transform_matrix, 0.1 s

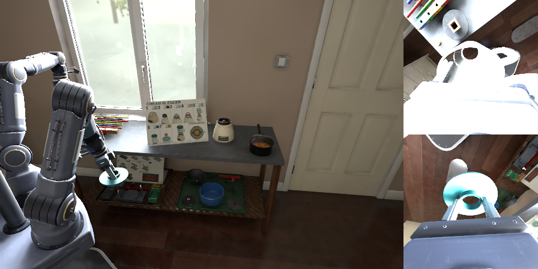R 342 -33 149, 23 -12 -97, 46 89 0, 55. L 414 498 367, 0 0 -100, -9 -100 0, 80. Base. Camera -27 -891 811, 67 57 -48, 65 -76 0
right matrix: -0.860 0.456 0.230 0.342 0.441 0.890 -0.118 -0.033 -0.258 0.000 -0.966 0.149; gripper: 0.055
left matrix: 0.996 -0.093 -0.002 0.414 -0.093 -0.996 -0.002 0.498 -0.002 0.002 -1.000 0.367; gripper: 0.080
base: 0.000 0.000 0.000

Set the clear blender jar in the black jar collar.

right matrix: -0.860 0.456 0.230 0.342 0.441 0.890 -0.117 -0.034 -0.258 0.001 -0.966 0.149; gripper: 0.045
left matrix: 0.996 -0.093 -0.001 0.414 -0.093 -0.996 -0.003 0.498 -0.001 0.003 -1.000 0.368; gripper: 0.084
base: -0.003 -0.005 0.003
